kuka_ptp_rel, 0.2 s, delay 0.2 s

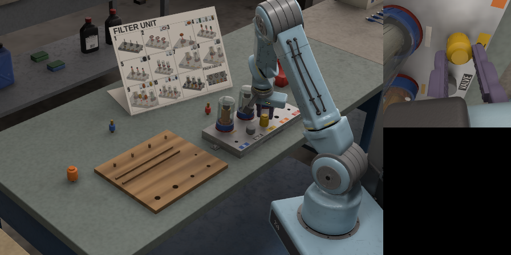R joints 55 31 -37 123 18 29 10, 83 -440 921, -12 -15 -98, -80 60 1, 27. Torso joints 511. Base. Camera 801 1040 1918, -26 -80 -55, -96 29 4

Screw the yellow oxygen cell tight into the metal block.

PTP_REL {A1 -0.68, A2 0.65, A3 -0.97, A4 -0.48, A5 0.15, A6 1.03, A7 2.09}
GRIP(17.6)
